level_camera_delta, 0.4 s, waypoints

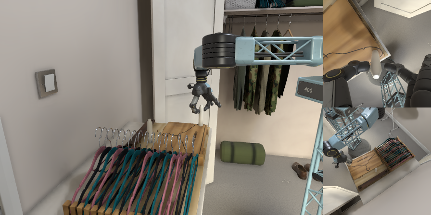R 227 423 1275, 5 100 2, 78 -5 62, 36, tips 0 -31 157, 30 124 157, 0 28 160, -30 124 157. Base. Camera 541, 0 30 96, 100 1 0

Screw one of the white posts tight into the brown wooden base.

R499501501500425500500t500499500i500500500m500501500r500499501
